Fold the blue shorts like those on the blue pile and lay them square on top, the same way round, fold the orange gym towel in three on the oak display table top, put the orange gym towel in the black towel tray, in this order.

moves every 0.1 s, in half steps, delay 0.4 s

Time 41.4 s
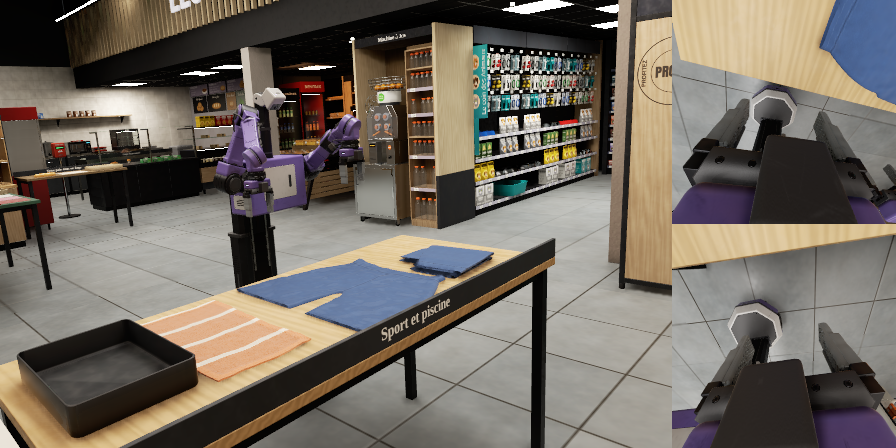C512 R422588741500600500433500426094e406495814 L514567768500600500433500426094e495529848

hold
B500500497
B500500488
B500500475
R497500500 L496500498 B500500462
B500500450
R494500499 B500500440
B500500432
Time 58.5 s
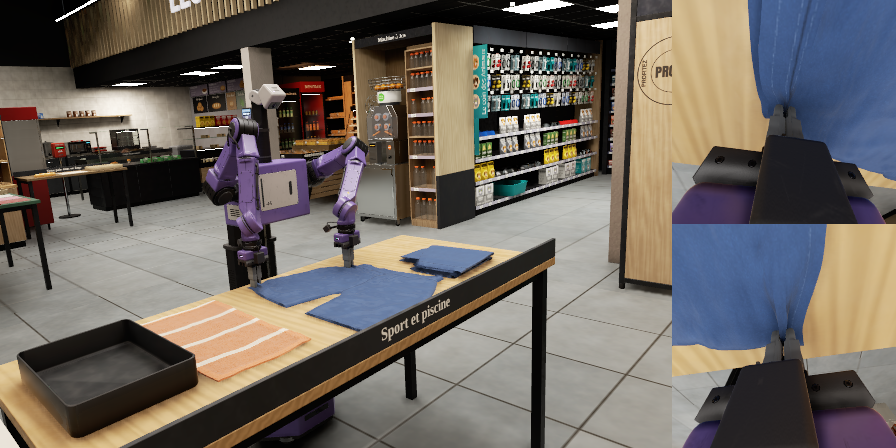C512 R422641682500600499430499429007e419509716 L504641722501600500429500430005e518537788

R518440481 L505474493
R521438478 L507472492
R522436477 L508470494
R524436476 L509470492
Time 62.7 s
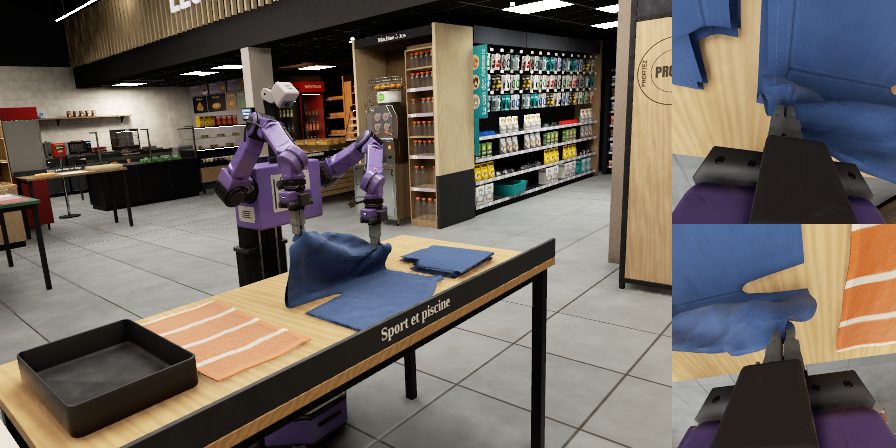C512 R468587634500600500429500430007e438506708 L530615695499600500429499429003e534531774

B541500499
B529500500
B515500500
hold
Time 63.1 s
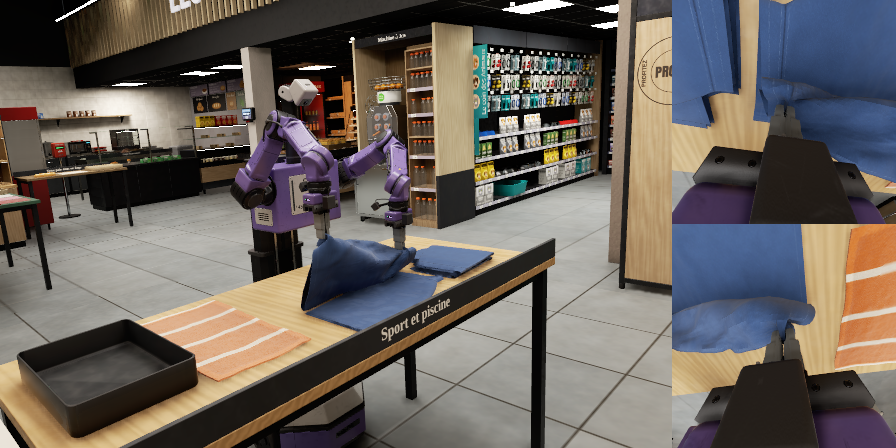C512 R487587615500600501429500430007e456506689 L549615675499600500429499429003e553531755

hold
hold
hold
hold
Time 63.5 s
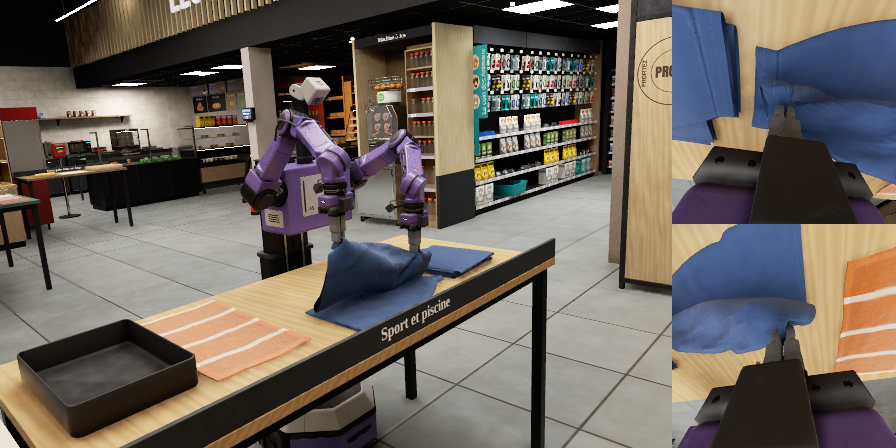C512 R496587605500600501429500430007e465506679 L558615666499600500429499429003e562531745

hold
hold
hold
hold
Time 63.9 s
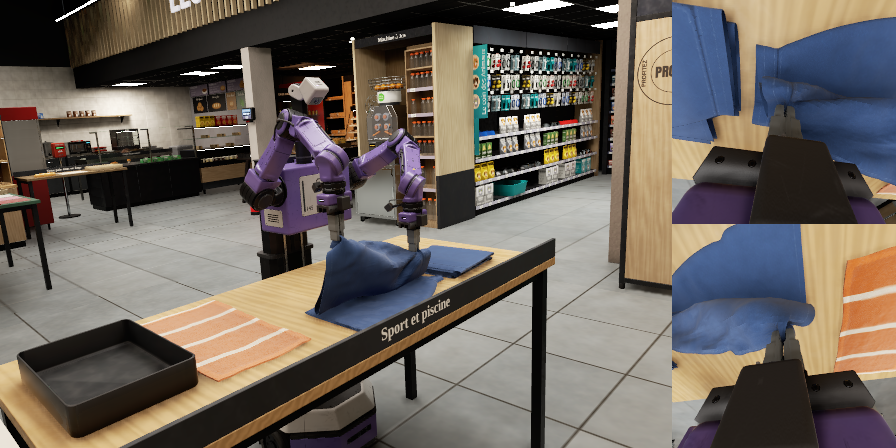C512 R495586606500600500429500430007e465506680 L557615667499600500429499429003e562531745

hold
R498500504 L498500501
R492498509 L495498507
R485496517 L492496512
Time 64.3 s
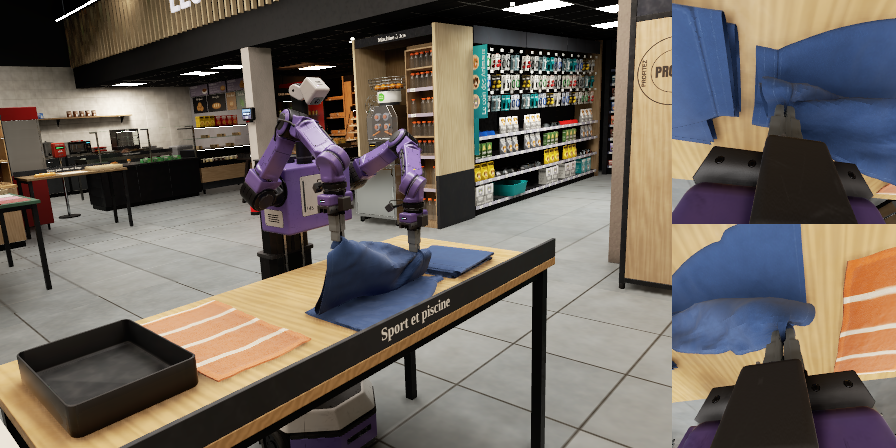C512 R495586606500600500429500430007e465506680 L558615667499600500429499429003e562531745

R480496523 L490496516
R478496530 L485496520
R473496534 L483498521
R473498534 L483498521
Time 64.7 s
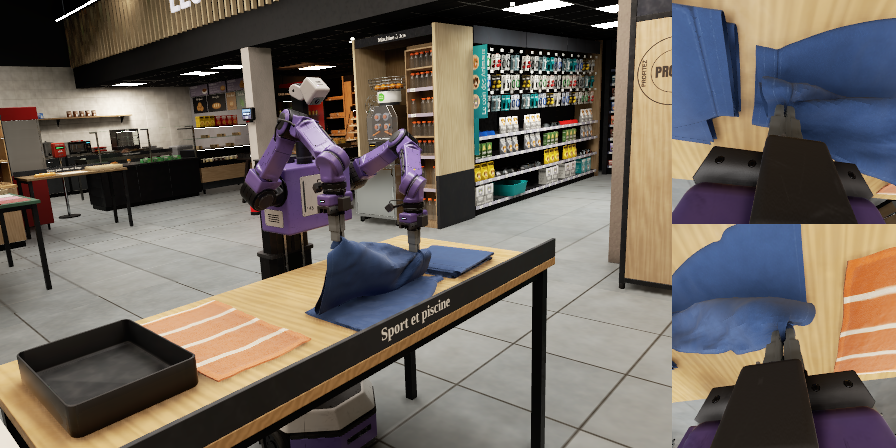C512 R495587606500600500429500430007e465506680 L558615667499600500429499429003e562531746

R477498532500498500500 L486498521
R480498526 L487498518
R485498520 L490498513502500499500
R490500513 L493500508
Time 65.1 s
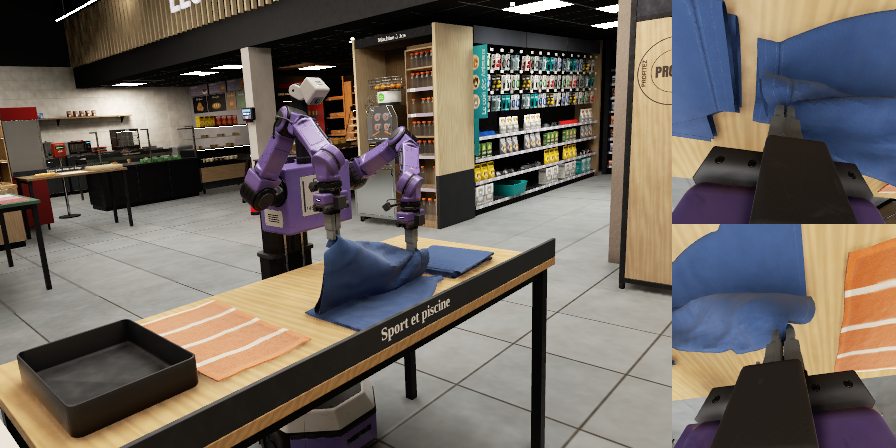C512 R492586610500600500429500430007e463503684 L555614669499600500429499429003e562528747

R495504507 L497502505
R498512501 L498508504
R500520500 L500514503
R502530499 L500520500
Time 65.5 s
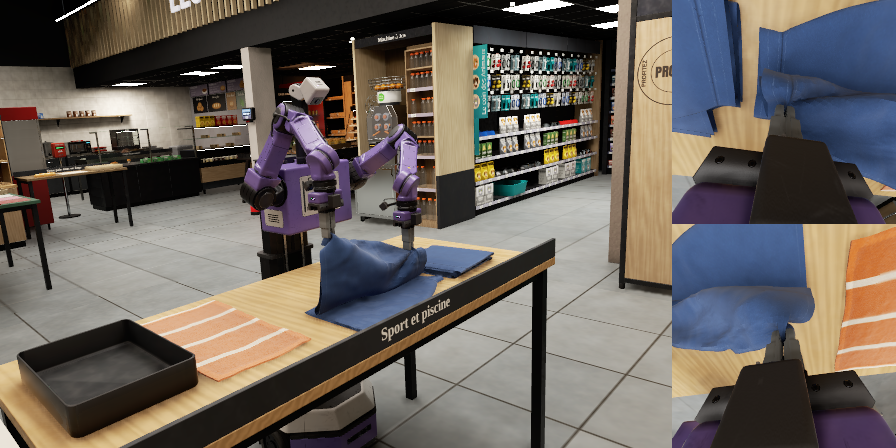C512 R489586615500600500429500429007e461501688 L553614672499600500429499429003e562526749

R503536497 L500526500
R506540495 L500526500
R505538493 L500524500
R505530493 L500520500e507514497
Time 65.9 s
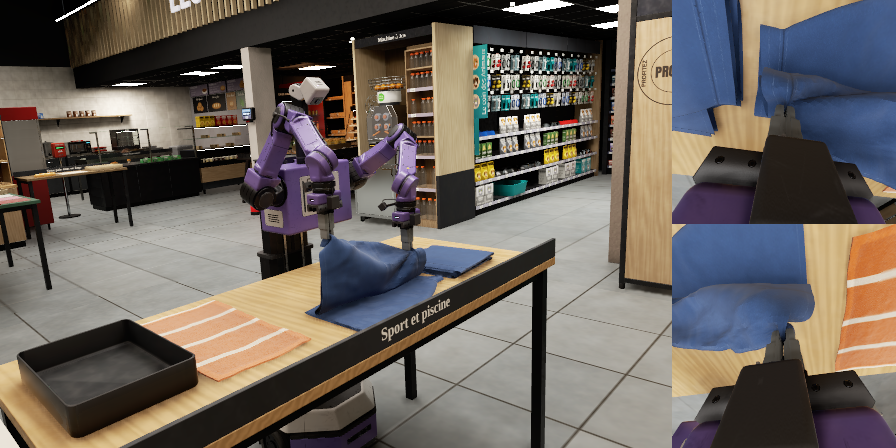C512 R488587615500600500429500429007e461501689 L553615673500600500429500429003e562526749

R505522496 L500516500
R503512497
hold
hold
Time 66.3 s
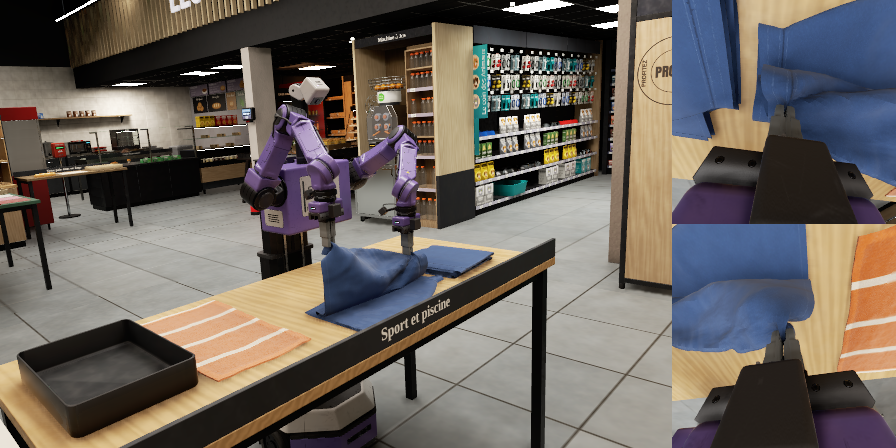C512 R489593615500600500429500429007e463502686 L553619673500600500429500429003e562528748

R500500500
hold
hold
hold
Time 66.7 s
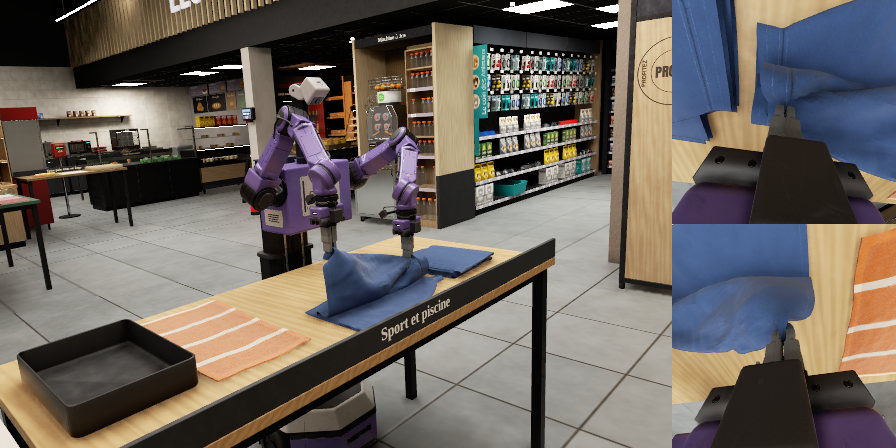C512 R489596614500600500429500429007e464503685 L553621673500600500429500429003e563529748

R498494501e505502506 L498496501
R497490503 L495492504
R497480505 L493486508
R495470509 L490480510
R493460511 L488474514
R492454512 L486470514
R490452513 L485466517
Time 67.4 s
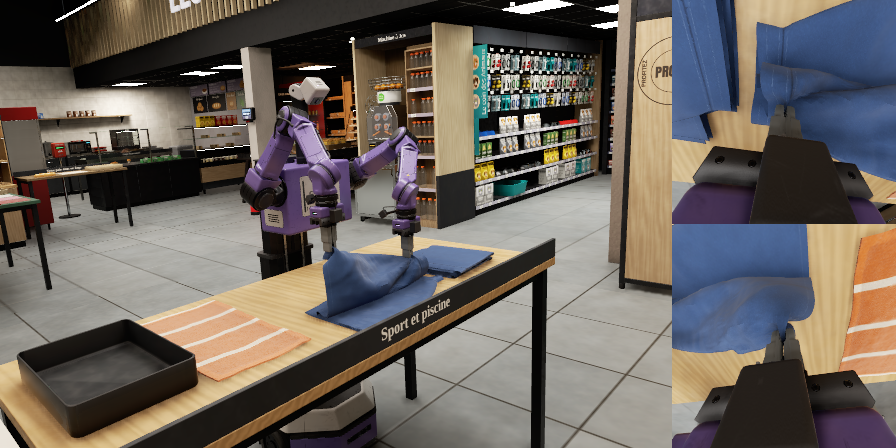C512 R489596614500600500429500429007e464503685 L553621673500600500429500429003e563529748

R490452513 L484466515
R490452513 L485466517
R490450513 L485466517
R490450513 L485466517
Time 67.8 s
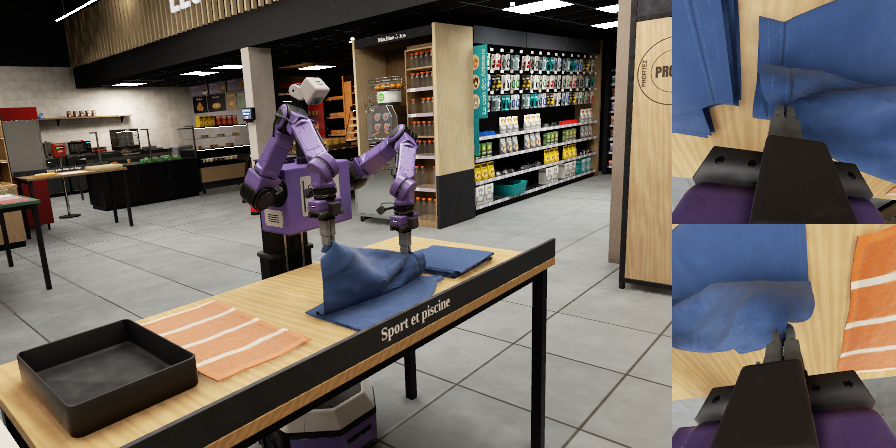C512 R488590616500600500429500429007e463502688 L551617675500600500429500429003e562526750

R490450513 L484466515
R491450515 L483466517
R490452513 L484466515
R492454512e490492523 L484468515e501484520
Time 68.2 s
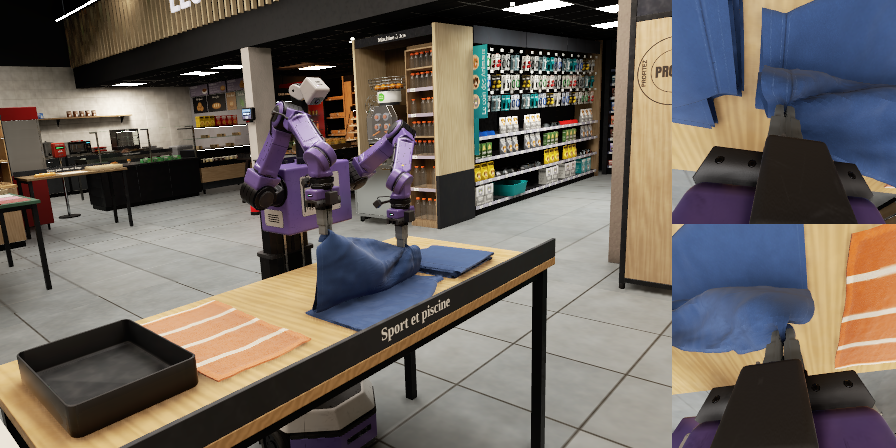C512 R487583618500600500429500429007e460499692 L549612677500600500429500429003e561522752

R493458511 L487472513
R495466509 L490478510
R498476507 L493484508
hold
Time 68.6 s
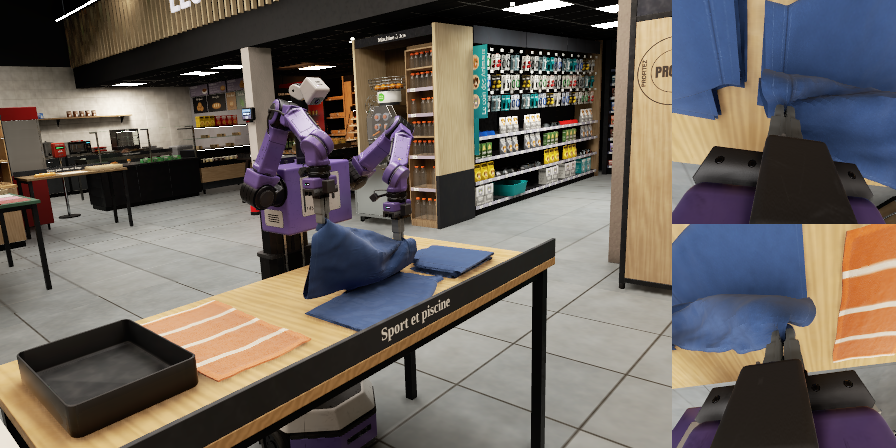C512 R485575620500600500429500429007e457497695 L546607680500600500429500429003e560518755

hold
hold
hold
hold
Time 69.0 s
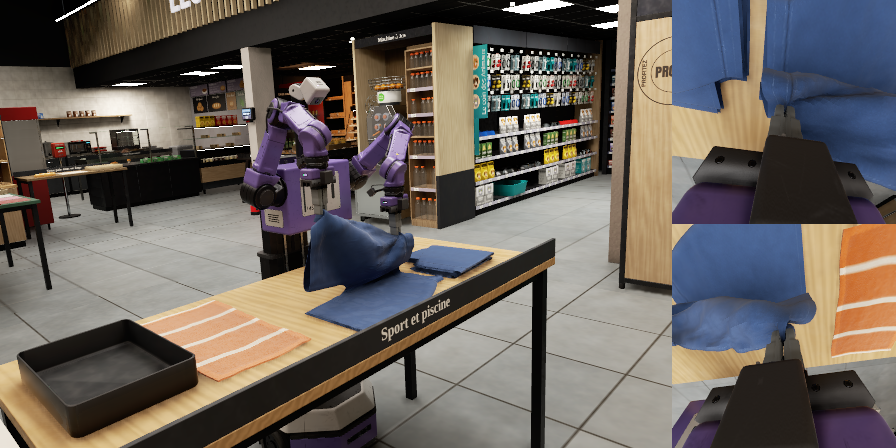C512 R484569621500600500429500429007e456496698 L544603681500600500429500429003e560517758

hold
hold
hold
hold
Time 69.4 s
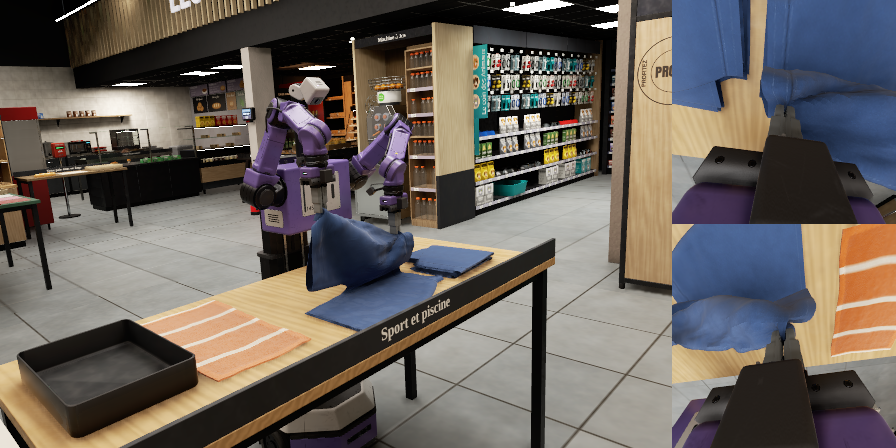C512 R484569621500600500429500429007e455496698 L544602682500600500429500429003e560516758

hold
hold
hold
hold
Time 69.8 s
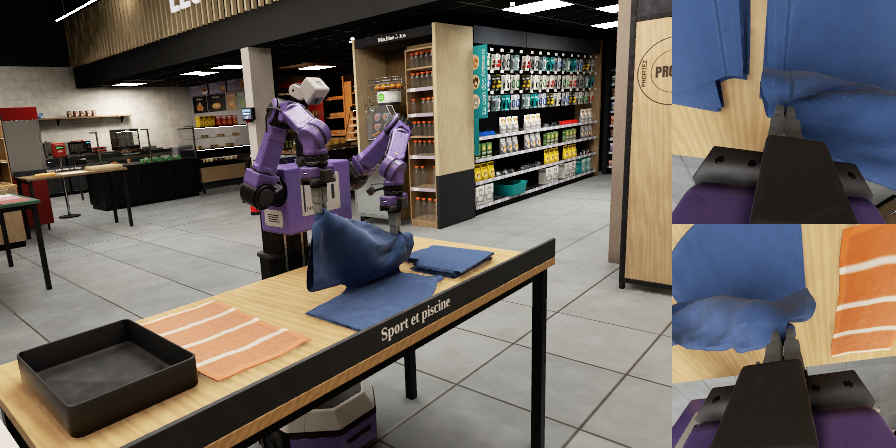C512 R484569621500600500429500429007e455496698 L544602682500600500429500429003e560516758

hold
hold
hold
R497502503 L498500501
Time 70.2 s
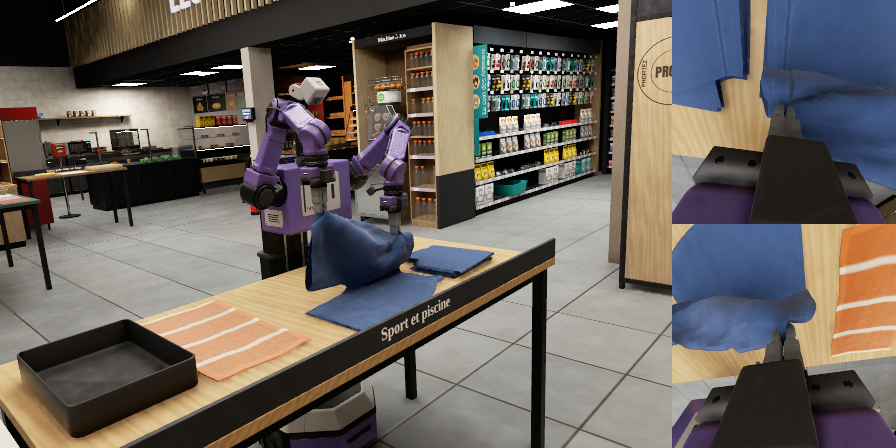C512 R484569621500600500429500429007e455496698 L544602682500600500429500429003e560516758

R494506505 L498502501
R491512508 L497506503
R489518509498498501500 L497508505
R486526511 L497512505
R484532513 L497512505
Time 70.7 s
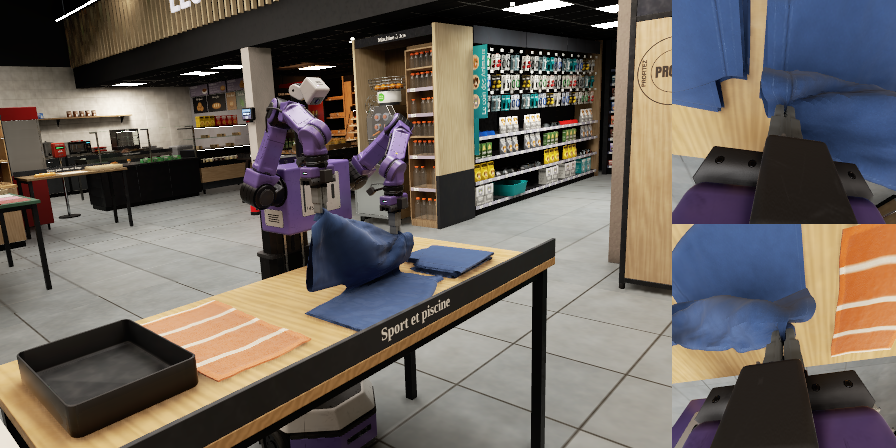C512 R484569621500600500429500429007e455496698 L544602682500600500429500429003e560516758

R484536513 L495514504
R486540511 L495516504499500498500
R486540508 L495518504
R488540507 L497518503
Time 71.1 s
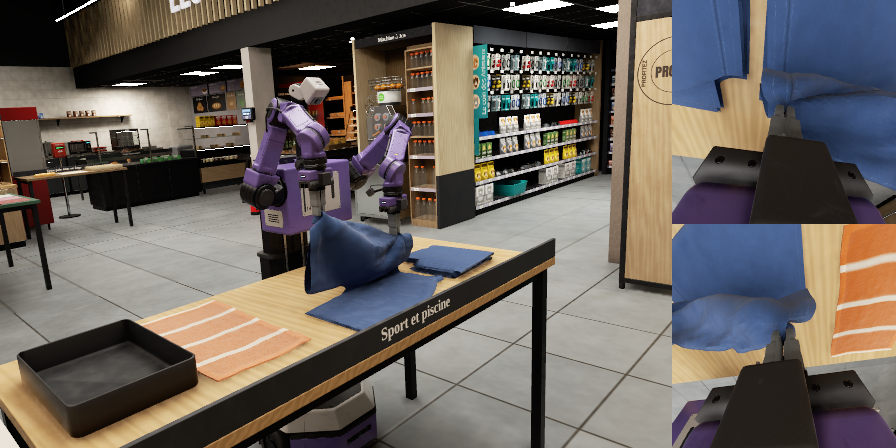C512 R483571623500600500430500429007e455496699 L544603682500600500429500429003e560516758

R491534505 L498516501
R494532502 L500514503
R497526500 L500512503
R500522497 L500510500
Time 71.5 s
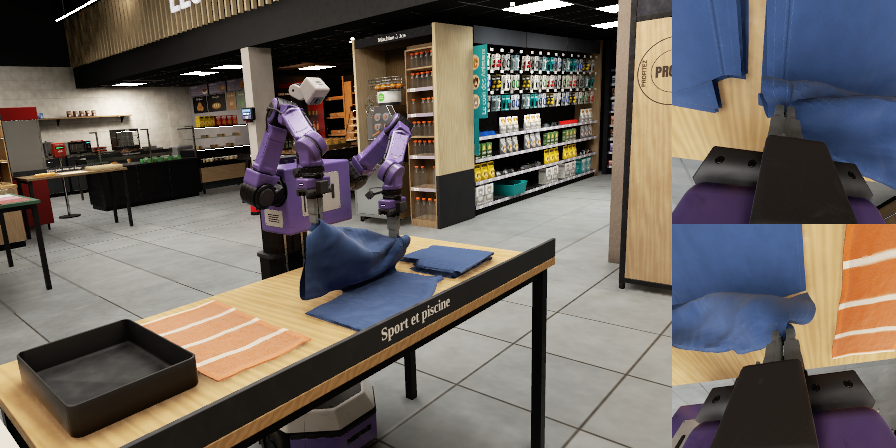C512 R480578624499600500430499429007e456496700 L543606683500600500429500429003e560517757

R507516489 L505508496
R515512480 L508506491
R526510469 L513504487
R534510463e524518463 L516504485
